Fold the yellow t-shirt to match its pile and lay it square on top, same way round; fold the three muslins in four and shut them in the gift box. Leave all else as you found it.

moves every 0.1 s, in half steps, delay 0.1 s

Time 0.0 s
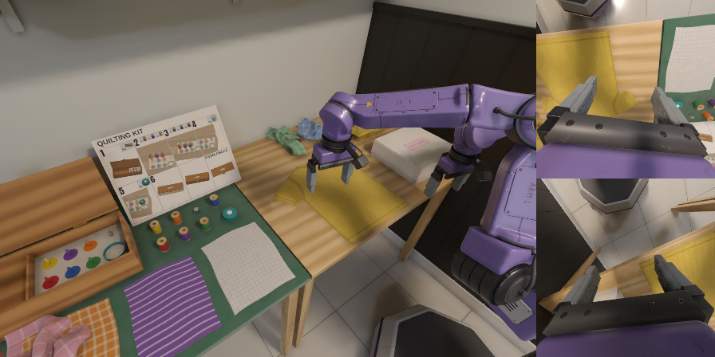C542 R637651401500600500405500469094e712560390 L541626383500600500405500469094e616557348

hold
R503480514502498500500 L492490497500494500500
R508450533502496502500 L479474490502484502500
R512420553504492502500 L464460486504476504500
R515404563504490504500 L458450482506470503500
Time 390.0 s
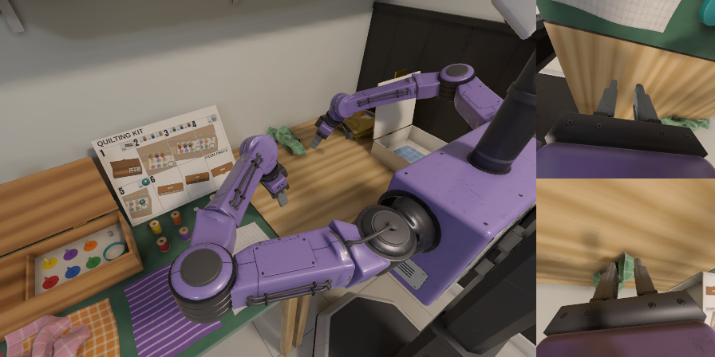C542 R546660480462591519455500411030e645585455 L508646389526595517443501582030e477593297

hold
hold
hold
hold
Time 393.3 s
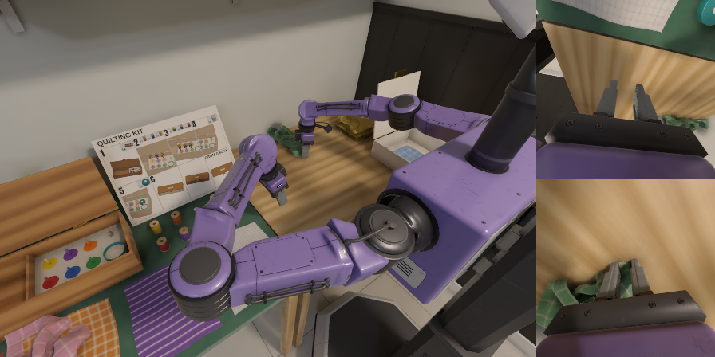C542 R538678485500600502505502400022e607603441 L508646389526595517443500582030e477593297

R500502500500500500494
hold
R500504502500500500494
hold
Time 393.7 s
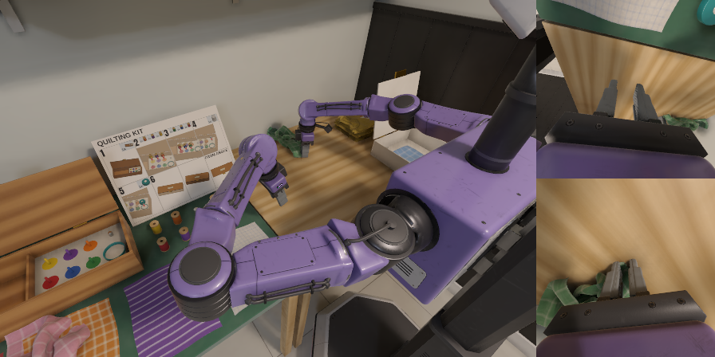C542 R538678485500600502505502400011e607603442 L508646389526595517443500582030e477593297

R502504502500500500497
hold
R502504500500500500497
hold
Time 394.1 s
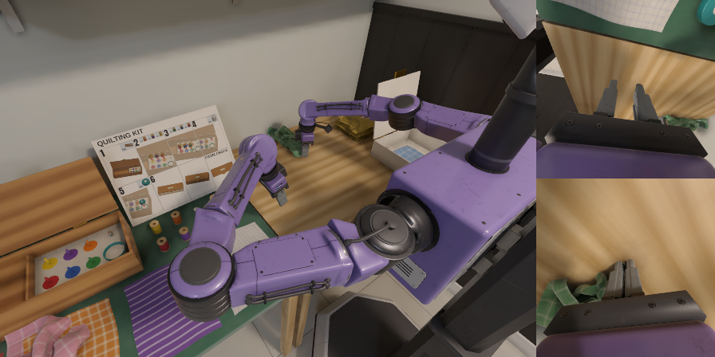C542 R538678486500600502505502400007e607603442 L508646389526595517443500582030e477593297

hold
R500502502
R500502502500500498497
hold
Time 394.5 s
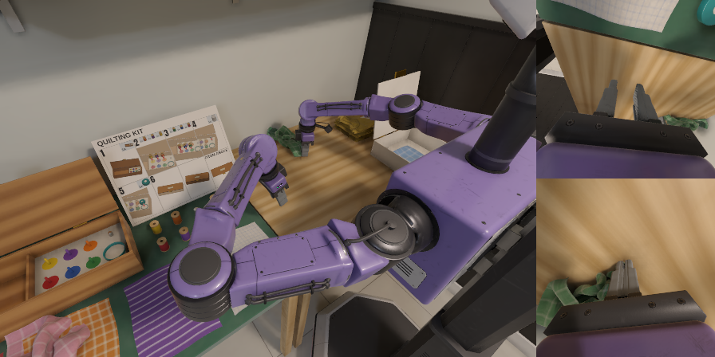C542 R538678486499600502505502400002e607603442 L508646389526595517443500582030e477593297

hold
R502504500500500500504
hold
hold
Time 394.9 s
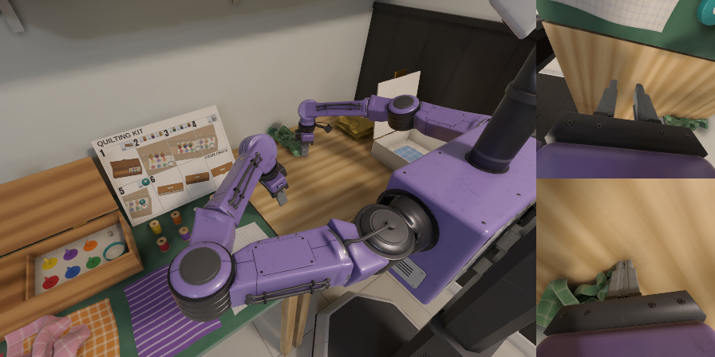C542 R538678486500600502505502400002e607603441 L508646389526595517443500582030e477593297

hold
hold
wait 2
R504488498500500504500
R505470493499500506500e541476528
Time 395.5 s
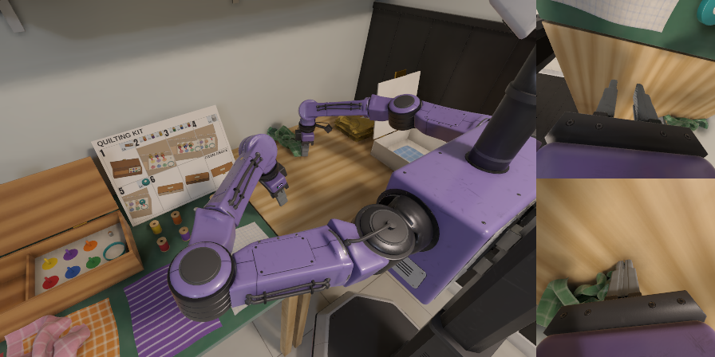C542 R538678486499600502505502400002e608603442 L508646389526595517443500582030e477593297

R511446489499500508500e559460540
R516428484499500508500
R522414480499500508500
R524412475499500506500
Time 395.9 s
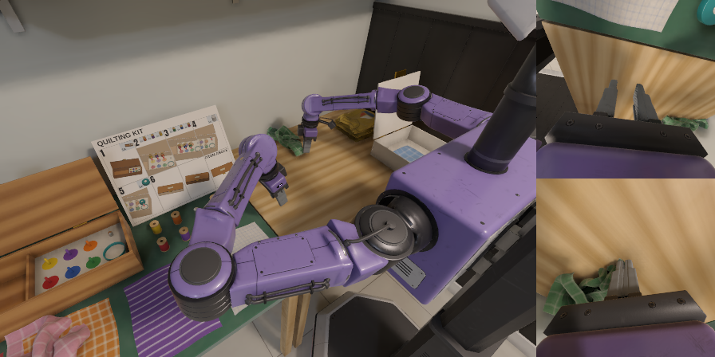C542 R539670484495600502505502400002e614598447 L508646389526595517443500582030e477594297

R518434482
R511462489498500502500
R506486495
hold
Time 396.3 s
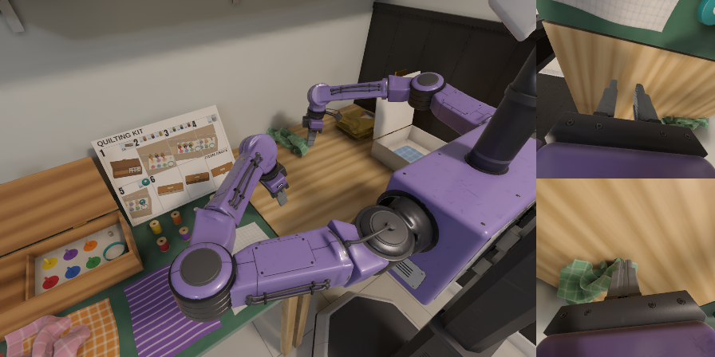C542 R542660481493600502505502400002e622590450 L508646389526595517443500582030e477594297

hold
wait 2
R508496477500512496500 L496496504500504500500
R515490452497522494500e519480506 L493492509500508500500
R521486431497530492500 L489490513500512500500
